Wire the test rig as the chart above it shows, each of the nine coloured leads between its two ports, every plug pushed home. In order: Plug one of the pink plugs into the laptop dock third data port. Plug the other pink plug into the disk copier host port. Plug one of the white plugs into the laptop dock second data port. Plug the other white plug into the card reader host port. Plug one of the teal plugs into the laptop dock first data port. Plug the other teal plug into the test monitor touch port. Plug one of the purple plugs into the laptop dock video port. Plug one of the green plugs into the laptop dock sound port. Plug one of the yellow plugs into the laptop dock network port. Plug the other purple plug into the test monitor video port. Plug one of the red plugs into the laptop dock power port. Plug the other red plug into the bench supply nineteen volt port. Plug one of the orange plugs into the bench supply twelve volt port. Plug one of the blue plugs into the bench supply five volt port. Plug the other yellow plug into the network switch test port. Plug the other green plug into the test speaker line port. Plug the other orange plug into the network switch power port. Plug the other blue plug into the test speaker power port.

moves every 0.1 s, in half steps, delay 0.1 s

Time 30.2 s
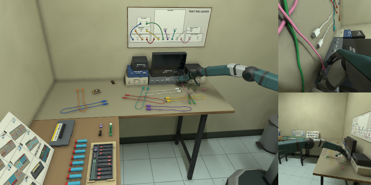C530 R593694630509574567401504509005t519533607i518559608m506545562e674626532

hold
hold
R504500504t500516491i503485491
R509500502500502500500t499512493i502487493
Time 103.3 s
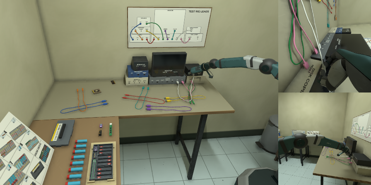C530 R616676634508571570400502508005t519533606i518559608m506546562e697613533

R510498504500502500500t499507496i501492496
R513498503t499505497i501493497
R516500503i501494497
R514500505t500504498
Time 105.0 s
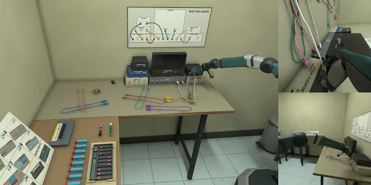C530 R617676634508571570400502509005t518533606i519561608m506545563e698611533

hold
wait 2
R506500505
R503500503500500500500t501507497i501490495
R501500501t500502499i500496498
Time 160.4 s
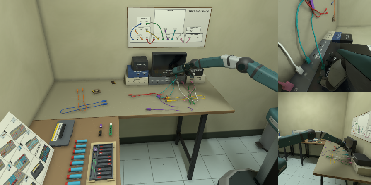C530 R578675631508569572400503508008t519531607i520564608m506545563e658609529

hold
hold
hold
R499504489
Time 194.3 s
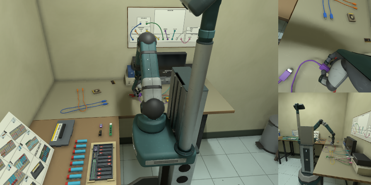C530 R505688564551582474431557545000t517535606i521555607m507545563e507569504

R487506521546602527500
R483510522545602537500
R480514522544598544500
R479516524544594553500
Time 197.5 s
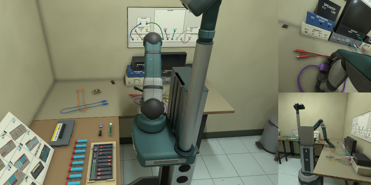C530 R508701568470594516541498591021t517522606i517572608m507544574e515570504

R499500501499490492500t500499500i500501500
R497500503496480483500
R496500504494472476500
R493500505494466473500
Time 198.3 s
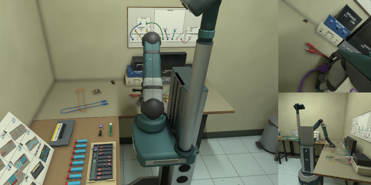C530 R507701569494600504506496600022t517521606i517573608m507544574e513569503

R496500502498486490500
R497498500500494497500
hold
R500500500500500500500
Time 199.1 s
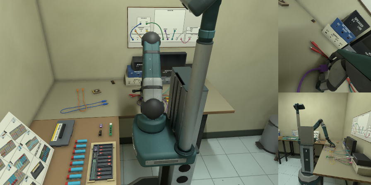C530 R507701569502600503494497600019t517523606i517571608m507544574e512569503

R493500499511460470500t500502499i500499499m500500499
R493500496512454465500t500499500i500499500m499500500
R493500496512454462500i500496500m500500499
R493500496513456464500t500500501i500499501m500500501
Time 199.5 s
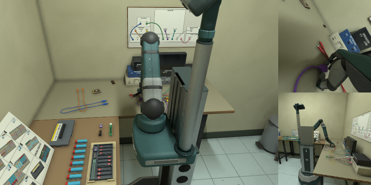C530 R506701569521597514465494594016t517525606i517569607m506544574e511569503

R493500496512462468500t500501500i500499500
R494500498508472475500t500504499i500497499m500500498
R496500499503484487500t501505499i501496498m500500497
Rm500500497
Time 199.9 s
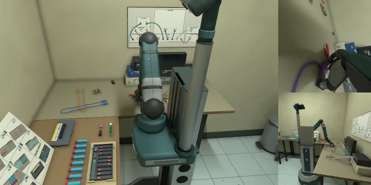C530 R506700570535589528443497582013t517527606i517566607m506544573e509569504

R500500500t500500501i500499501m500500502
Rt500501501i500497501
Rt500499500i500500501
Rt500503499i500497499m500500498
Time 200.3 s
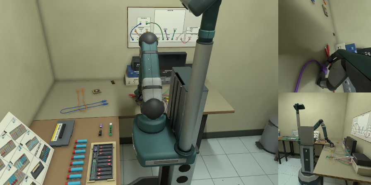C530 R506700570536589528442498581009t517529606i518563608m506544574e509569504

Rt500501499i500499499m500500497
Rt500502499i500498499m500500497
Rt500502500m500500497
Ri500498500m500500497
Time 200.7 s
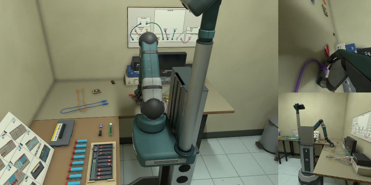C530 R506700570536589528442498581008t517530605i518563607m506544571e509569504

Ri500497499m500500497
hold
R499500499503496497500t500502499m500500498
R493500496508488491500
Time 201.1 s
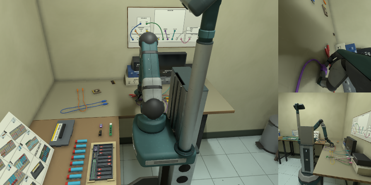C530 R506700570536589528442498581008t517530606i518563608m506544568e509569504

R485500492516478482500
R480502490524470476500
R477502490529466470500
R475502489535466470500i500496499
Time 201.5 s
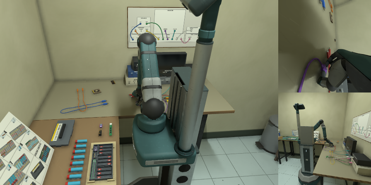C530 R503700569541579545429497570007t517531606i518563608m507544566e507571505

R478502489535470472500t501502500i501496499m500501499
R487502491531478477500
R494502495523486483500t501503499i501496498m500501498
R499502499514494491500t500503499
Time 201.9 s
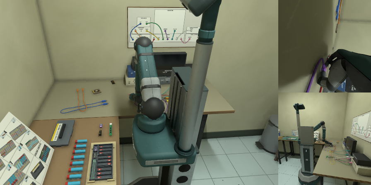C530 R499699568543558569416498555008t518531606i518562608m506545566e503577511

hold
hold
hold
R500498500t501507497i501492496m500499501
R500480500t501513494i502487493
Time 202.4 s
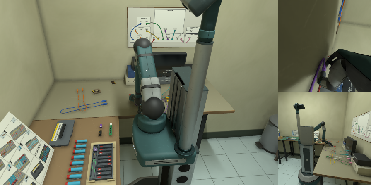C530 R499699568544554572415498553007t517531606i518562608m506545564e502579513

R496460504500500500500t502516492i503484491m500500499
R480446514499496501500
R461446527495494503500t502517491i504483490
R439456542493492505500
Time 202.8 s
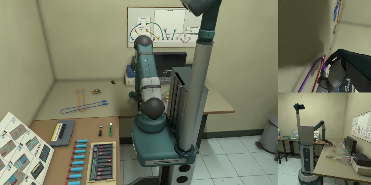C530 R497692569543555572415497552007t518531606i519562608m507545564e503573507

R425464551492490506500m500500499
R416468556490490505500
R417470555490490505500
R428474546492492503500
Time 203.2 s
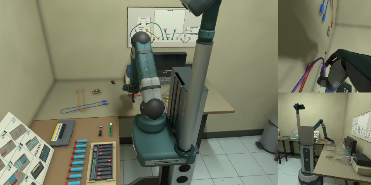C530 R483685579536560571412497547007t518531606i518562608m507545563e499568500

R443480535493494505500
R464486519
hold
hold
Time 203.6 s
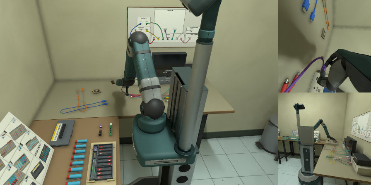C530 R472680587532564570410498544007t518531606i518562608m507545563e496567499

hold
hold
hold
hold
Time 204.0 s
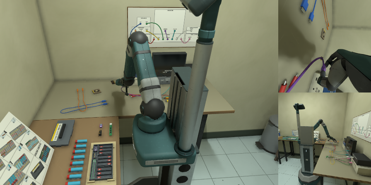C530 R472680587532564570410497544007t518531606i518562608m507545563e496567499

hold
hold
hold
hold
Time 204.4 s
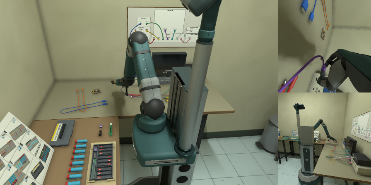C530 R472680587532564570410497544007t518531606i518562608m507545563e496567499

hold
hold
hold
hold
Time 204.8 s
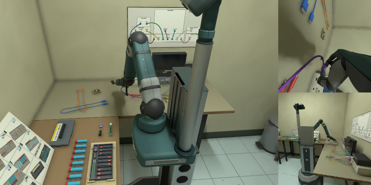C530 R472680587532564570410497544007t518531606i518562608m507545563e496567499

hold
hold
hold
hold
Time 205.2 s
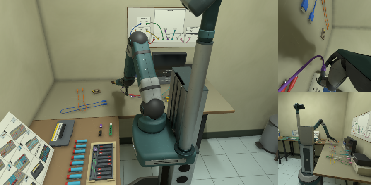C530 R472680587532564570410497544007t518531606i518562608m507545563e496567499

hold
hold
hold
hold
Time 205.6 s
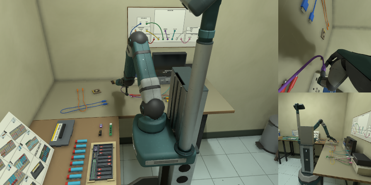C530 R472680587532564570410497544007t518531606i518562608m507545563e496567499

hold
hold
hold
hold
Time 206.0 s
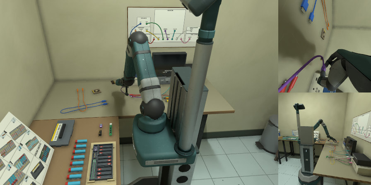C530 R472680587532564570410497544007t518531606i518562608m507545563e496567499

hold
hold
hold
hold
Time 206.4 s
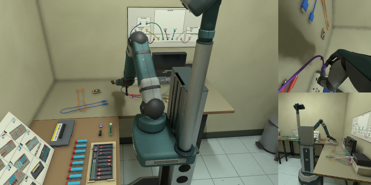C530 R472680587532564570410497544007t518531606i518562608m507545563e496567499

hold
hold
hold
hold
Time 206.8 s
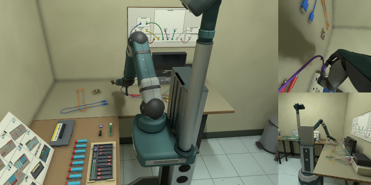C530 R472680587532564570410497544007t518531606i518562608m507545563e496567499

hold
hold
hold
hold
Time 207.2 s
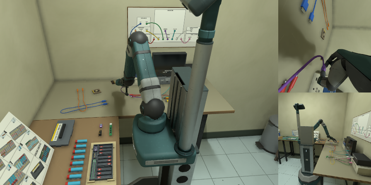C530 R472680587532564570410497544007t518531606i518562608m507545563e496567499

hold
hold
Rt500517491
hold
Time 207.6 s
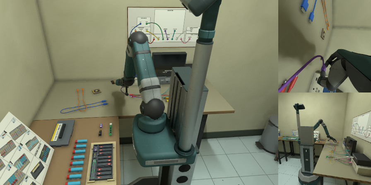C530 R472680587532564570410497544007t518531606i518562608m507545563e496567499

hold
hold
hold
R500474506501500501500
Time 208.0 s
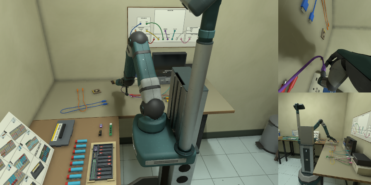C530 R472680587532564570410497544007t517531606i518562608m507545563e496567499

R501444514504500501500
R501408520509502502500
R502386525510502504500
R502372528512502505500
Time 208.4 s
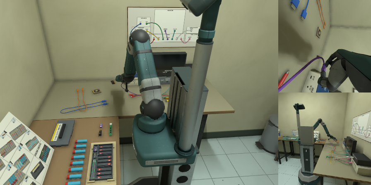C530 R472670589532562572410495544007t517531606i518562608m507545563e498563494

R503370530512502505500
R503372530513502503500
R503374532513502503500
R503380532510502504500
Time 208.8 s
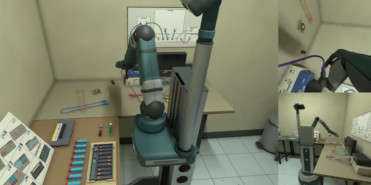C530 R472644595531557576411489545007t517531606i518562608m507545563e503555481

R502386531510502504500
R502392531510502504500
R501396533510502504500
R502402534509502502500
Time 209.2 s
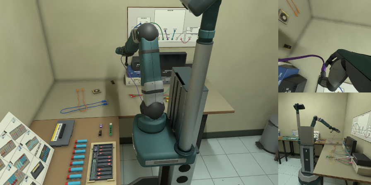C530 R472619602531552580412483545007t517531606i518562608m507545563e506552474

R502406534509502502500
R502412531509502502500
R500418530509502502500
R500422530507502501500
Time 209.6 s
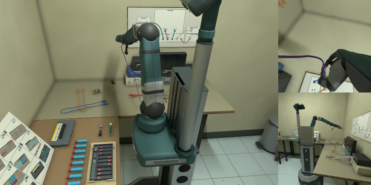C530 R473600609531548582413479545007t517531606i518562608m507545563e507552473

R502424531507502501500
R502426531507502501500
R500426530507502504500
R500432527506502502500
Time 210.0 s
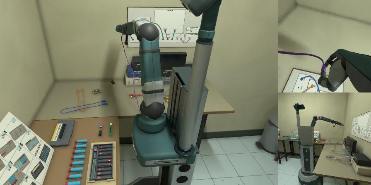C530 R473584615532544584414476545007t517531606i518562608m507545563e506553475

R500442524506502502500
R501464514
R500488506503500500500
hold
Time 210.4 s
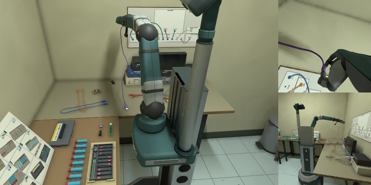C530 R473572620532542585415473545007t517531606i518562608m507545563e506554478

hold
hold
hold
hold
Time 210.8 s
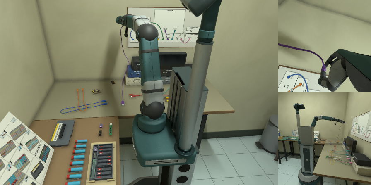C530 R473572620532541585415473545007t517531606i518562608m507545563e506554478

hold
hold
hold
hold
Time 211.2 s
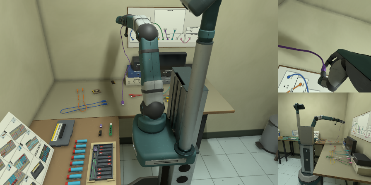C530 R473572620532541585415473545007t517531606i518562608m507545563e506554478

hold
hold
hold
hold
